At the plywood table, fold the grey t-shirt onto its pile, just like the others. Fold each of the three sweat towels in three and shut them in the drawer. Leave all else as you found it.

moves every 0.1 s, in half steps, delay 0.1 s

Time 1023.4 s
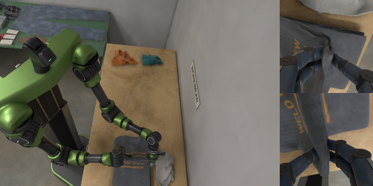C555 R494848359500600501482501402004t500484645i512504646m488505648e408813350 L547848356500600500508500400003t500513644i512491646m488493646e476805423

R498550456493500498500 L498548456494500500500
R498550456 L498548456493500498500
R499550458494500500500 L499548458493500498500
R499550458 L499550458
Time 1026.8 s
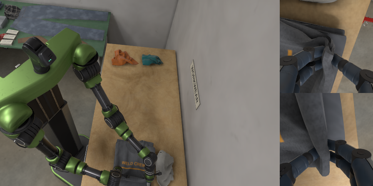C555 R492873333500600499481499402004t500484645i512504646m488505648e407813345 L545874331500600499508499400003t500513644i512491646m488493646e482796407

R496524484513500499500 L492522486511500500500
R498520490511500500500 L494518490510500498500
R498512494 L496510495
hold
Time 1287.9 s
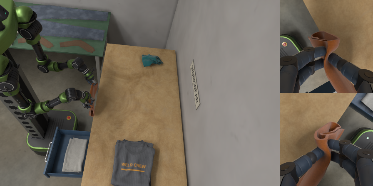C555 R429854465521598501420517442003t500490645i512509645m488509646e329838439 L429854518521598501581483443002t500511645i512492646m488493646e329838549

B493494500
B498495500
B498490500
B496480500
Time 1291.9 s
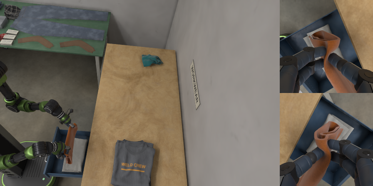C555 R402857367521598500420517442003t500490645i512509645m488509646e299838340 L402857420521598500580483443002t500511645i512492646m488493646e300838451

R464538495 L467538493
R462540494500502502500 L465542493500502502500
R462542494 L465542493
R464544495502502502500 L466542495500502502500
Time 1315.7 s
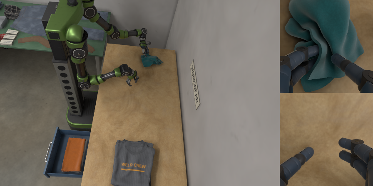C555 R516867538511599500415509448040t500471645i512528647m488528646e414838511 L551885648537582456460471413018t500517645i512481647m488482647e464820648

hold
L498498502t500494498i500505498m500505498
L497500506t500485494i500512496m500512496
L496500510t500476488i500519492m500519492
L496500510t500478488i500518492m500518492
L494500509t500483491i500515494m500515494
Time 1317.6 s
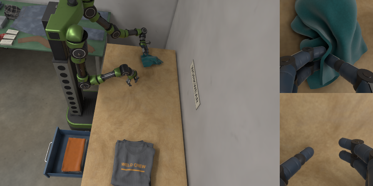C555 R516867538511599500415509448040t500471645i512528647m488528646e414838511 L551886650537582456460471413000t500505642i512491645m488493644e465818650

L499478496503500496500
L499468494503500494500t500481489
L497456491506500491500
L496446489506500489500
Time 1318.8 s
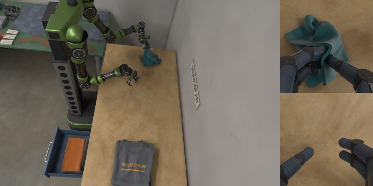C555 R516867538511599500415509448040t500471645i512528647m488528646e414838511 L552861645551578464455488411000t500505642i512491645m488493644e454827642

L504426466510502479500
L505426462510502479500
L505428460510502479500
L506428456510502479500
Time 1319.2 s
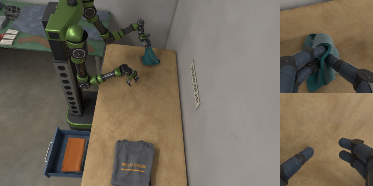C555 R516867538511599500415509448040t500471645i512528647m488528646e414838511 L553849640559574468454498411000t500505642i512491645m488493644e451829639

L508428457510502477500
L508428455510502477500
L508430453510502479500
L508432453512502480500
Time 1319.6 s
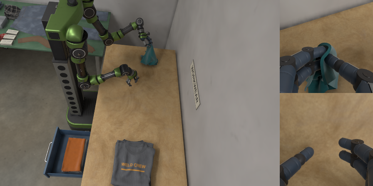C555 R516867538511599500415509448040t500471645i512528647m488528646e414838511 L554838634567568471453509412000t500505642i512491645m488493644e450830636

L508432453512502480500
L508432453512502480500
L508430453510502479500
L508430453510502479500
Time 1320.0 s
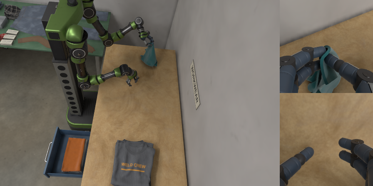C555 R516867538511599500415509448040t500471645i512528647m488528646e414838511 L556827626574562475454520413000t500505641i512491645m488493644e450830633

L508430455509502481500
L508430455509502481500
L508432455509502481500
L510432453509502481500
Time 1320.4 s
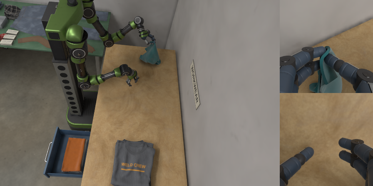C555 R516867538511599500415509448040t500471645i512528647m488528646e414838511 L558816619580555477456529415000t500505641i512491645m488493644e453830631

L510432453511502484500
L510432453511502484500
L508434453511502484500
L508432453509502483500
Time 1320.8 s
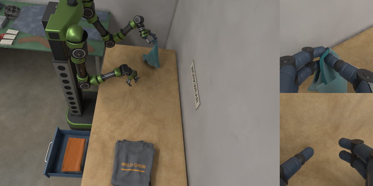C555 R516867537511599500415509448040t500471645i512528647m488528646e414838511 L560805612585549479458538418000t500505641i512491645m488493644e456828628

L509434451509502483500
L511434451509500485500
L511434451509500485500
L511436451509500485500
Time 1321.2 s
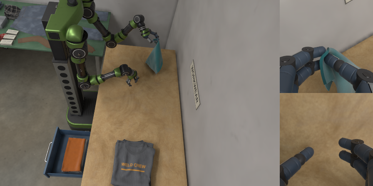C555 R516867537511599500415509448040t500471645i512528647m488528646e414838511 L562794604589542481461546420000t500505641i512491645m488493644e461826625

L508440455509502485500
L507446459508502487500
L506454467508502489500
L505462470505500493500
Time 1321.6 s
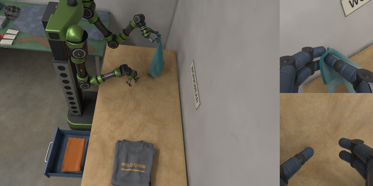C555 R516867537511599500415509448040t500471645i512528647m488528646e414838511 L565785597592536483465553423000t500505641i512491645m488493644e466823621

L503472480503500494500
L500482486503500496500
L499490494
hold
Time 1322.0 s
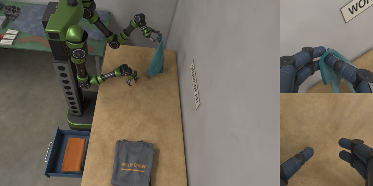C555 R516867537511599500415509448040t500471645i512528647m488528646e414838511 L566780593593534483466556424000t500505641i512491645m488493644e469821619

hold
hold
hold
hold
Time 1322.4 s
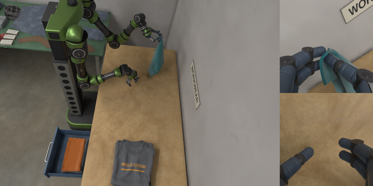C555 R516867537511599500415509448040t500471645i512528647m488528646e414838511 L566779593593533484467557425000t500505641i512491645m488493644e469820618

hold
L496498501
hold
hold
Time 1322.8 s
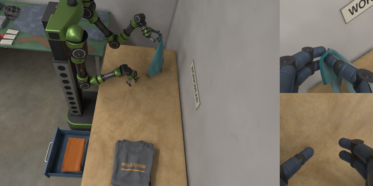C555 R516867537511599500415509448040t500471645i512528647m488528646e414838511 L566779593593533484467557425000t500505641i512491645m488493644e469820618

hold
hold
hold
hold
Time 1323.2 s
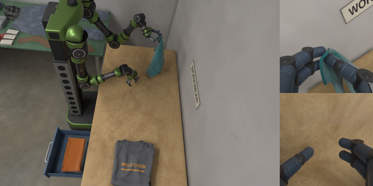C555 R516867537511599500415509448040t500471645i512528647m488528646e414838511 L566779593593533484467557425000t500505641i512491645m488493644e469821618

hold
hold
hold
hold
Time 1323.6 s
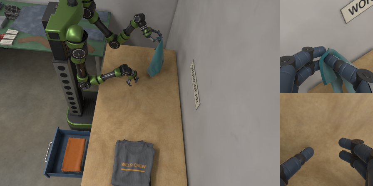C555 R516867537511599500415509448040t500471645i512528647m488528646e414838511 L566779593593533484467557425000t500505641i512491645m488493644e469821618

hold
hold
hold
hold
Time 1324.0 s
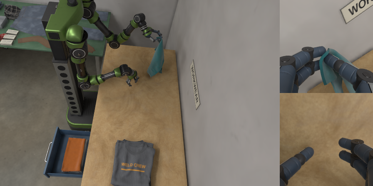C555 R516867537511599500415509448040t500471645i512528647m488528646e414838511 L566779593593533484467557425000t500505641i512491645m488493644e469821618

hold
hold
hold
hold
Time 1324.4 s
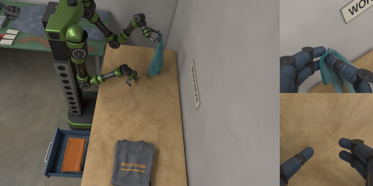C555 R516867537511599500415509448040t500471645i512528647m488528646e414838511 L566779593593533484467557425000t500505641i512491645m488493644e469821618

hold
hold
hold
hold
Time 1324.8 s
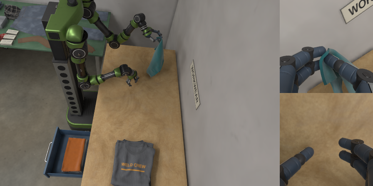C555 R516867537511599500415509448040t500471645i512528647m488528646e414838511 L566779593593533484467557425000t500505641i512491645m488493644e469821618

hold
hold
hold
hold
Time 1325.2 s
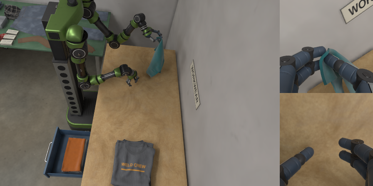C555 R516867537511599500415509448040t500471645i512528647m488528646e414838511 L566779593593533484467557425000t500505641i512491645m488493644e469821618

hold
hold
hold
hold
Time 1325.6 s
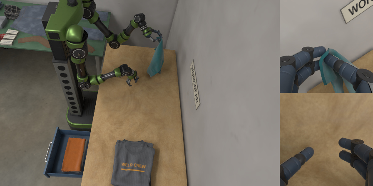C555 R516867537511599500415509448040t500471645i512528647m488528646e414838511 L566779593593533484467557425000t500505641i512491645m488493644e469821618

hold
hold
hold
hold
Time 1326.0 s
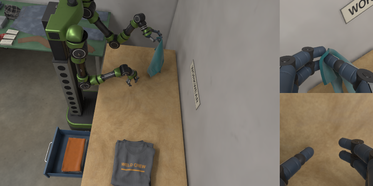C555 R516867537511599500415509448040t500471645i512528647m488528646e414838511 L566779593593533484467557425000t500505641i512491645m488493644e469821618

hold
hold
hold
hold
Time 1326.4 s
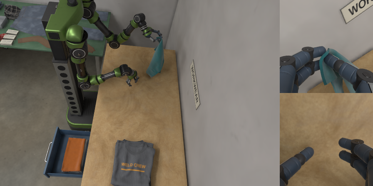C555 R516867537511599500415509448040t500471645i512528647m488528646e414838511 L566779593593533484467557425000t500505641i512491645m488493644e469821618

hold
hold
hold
hold
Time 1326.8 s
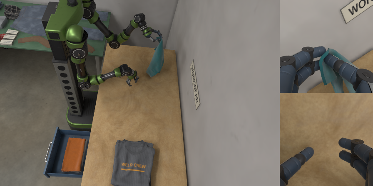C555 R516867537511599500415509448040t500471645i512528647m488528646e414838511 L566779593593533484467557425000t500505641i512491645m488493644e469821618

hold
hold
hold
hold
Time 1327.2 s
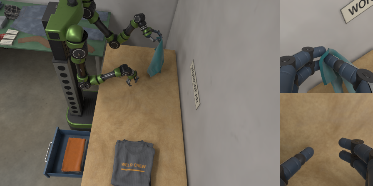C555 R516867537511599500415509448040t500471645i512528647m488528646e414838511 L566779593593533484467557425000t500505641i512491645m488493644e469821618

hold
hold
hold
hold
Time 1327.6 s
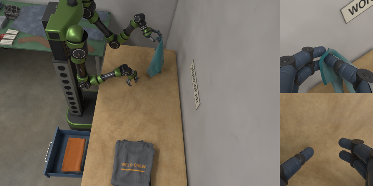C555 R516867537511599500415509448040t500471645i512528647m488528646e414838511 L566779593593533484467557425000t500505641i512491645m488493644e469821618

hold
hold
hold
hold
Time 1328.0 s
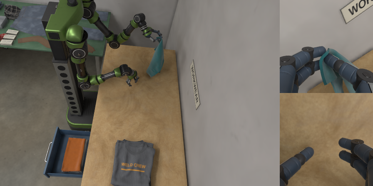C555 R516867537511599500415509448040t500471645i512528647m488528646e414838511 L566779593593533484467557425000t500505641i512491645m488493644e469821618

hold
R500498500t500496500i500504500m500504500 L498498500500500498500
Rt500492500i500508500m500508500 L498496500503500496500
R502496500502500498500 L498496500505502495500
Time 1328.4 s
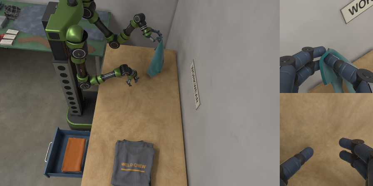C555 R516867537511599500415509448044t500469645i512530647m488530646e414838511 L566779593593533484467557425000t500505641i512491645m488493644e469821618

R504494499 L498496500510504492500
R506490499505498497500 L500496500514506488500
R508488499505498497500 L500496500519506485500
R513486498507498495500 L502494498522506481500
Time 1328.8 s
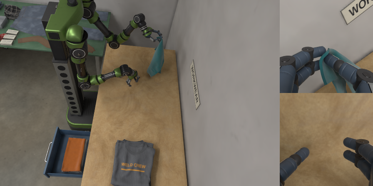C555 R517866537512599502416511447055t500463645i512536646m488535646e414838511 L566779593594529483468563429000t500505641i512491645m488493644e469821618

R514484498509498495500 L502494498526508478500
R516482499509498495500 L502494498530508477500
R516480499509498495500 L502494498535508476500
R518478499509496494500 L502492498537508476500
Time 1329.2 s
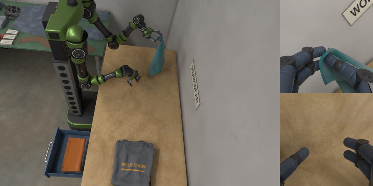C555 R520864537514599506417515447056t500463645i512536646m488536646e416838512 L567778593596521483473576440000t500504641i512491645m488494644e467822617

R518478499511496494500 L502492500539508476500
R520478500511496494500 L500492500541508477500
R520478500511496494500 L500492498540506479500
R520476500511496494500 L500492498540506481500
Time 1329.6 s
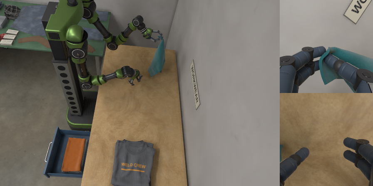C555 R523860537517598512418521446056t500463645i512536646m488536646e418838512 L568777592598512482482590460000t500504641i512491645m488494644e465823616

R518476499511496494500 L500492500542504483500
R518476499511496496500 L498494500543506485500
R518478499509496495500 L498494500543506489500
R518476501509496495500 L496494499542506491500
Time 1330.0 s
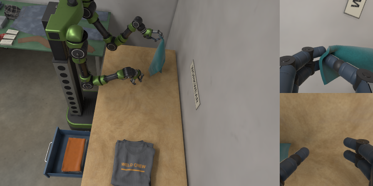C555 R527857537519596519420527446056t500463645i512536646m488536646e421838512 L568776592598507481490598482000t500504641i512491645m488494644e464824614

R518478501509496494500 L496492499542506493500
R518476501511496494500 L496492499544506493500
R518476501511496494500 L496492499544506493500
R516476501511496496500 L496494499546508494500
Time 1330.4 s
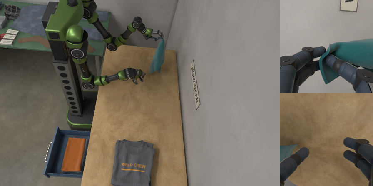C555 R530853538522595524422532446056t500463645i512536646m488536646e423838512 L568775592597508479493600506000t500504641i512491645m488494644e465823612

R516476501509496495500 L494494499545508496500
R516476501509496495500 L494494499545510496500
R516476503509496495500 L494492499543510497500m500515492
R516476503509496495500 L494492501543510497500
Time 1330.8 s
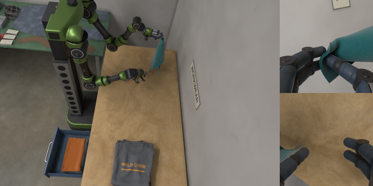C555 R533849538523592530424537446056t500463645i512536646m488536646e427838512 L567774592596511476497595531000t500504641i512491645m488494644e466822610

R516476501509496495500 L494494501545510498500
R516476501509496495500 L492496499545512496500
R516474501509496495500 L492494499545514496500
R516474503509496495500 L494494499545514496500
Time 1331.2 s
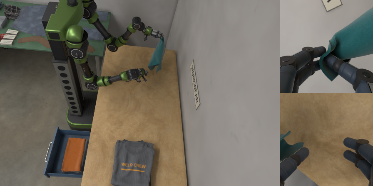C555 R536846538525590535426541446056t500463645i512536646m488536646e430837511 L567774591595516473501584554000t500504641i512491645m488494644e467821609

R514474502509494495500 L494494501543514495500
R514476502509494495500 L494494501543514495500
R516474503509494495500 L494494501543516495500
R516474503509496495500 L494494499544516493500
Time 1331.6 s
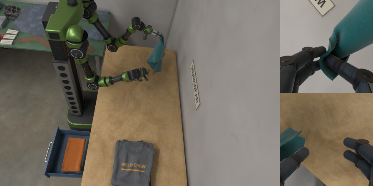C555 R539842539526588540429545446056t500463645i512536646m488536646e433837511 L566773591593521470508568573000t500504641i512491645m488494644e467821608

R516474503509496495500 L494496499544518493500
R514474502509496495500 L494496501544518493500
R513474504509494495500 L494496501544520493500
R513474504509494497500 L494496501542520493500
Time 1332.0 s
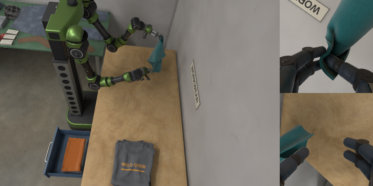C555 R542838539527585545431550447056t500463645i512536646m488536646e436836510 L566773591591526467518548586000t500504641i512491645m488494644e466821607

R513474504509494497500 L494496501542520493500
R513474504509494495500 L494496501542520493500
R513474504507494495500 L492494501542522493500
R513474506507494495500 L492494501540524493500
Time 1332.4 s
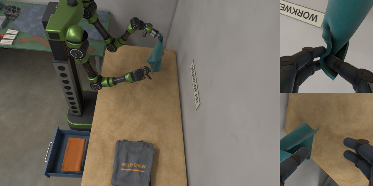C555 R544834540526582550434554447056t500463645i512536646m488536646e440835510 L565772591587532463529526592000t500504641i512491645m488494644e465822608

R513472506507496495500 L492494501540524493500
R513472506509496495500 L494496501540526491500
R513472506509494495500 L494496501540526491500
R513472506507494495500 L494496501538528490500
